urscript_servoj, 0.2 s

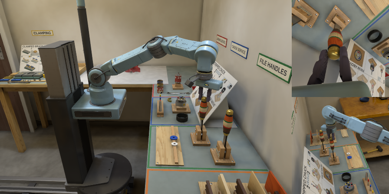R joints 5 62 -71 59 -89 -108 103, 612 -334 230, -1 -1 -100, -80 60 0, 25. Torso joints 515. Base. Camera 420 -1148 592, -6 91 -41, 100 6 -2
servoj([0.0926, 1.0861, -1.2336, 1.0278, -1.5571, -1.8915, 1.7916])
rq_move(168)
set_torso([0.515])
set_base([0.000, 0.000, 0.0000])

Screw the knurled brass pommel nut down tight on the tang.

servoj([0.0925, 1.0848, -1.2221, 1.0161, -1.5661, -1.8908, 2.1116])
rq_move(198)
set_base([0.000, 0.000, 0.0004])
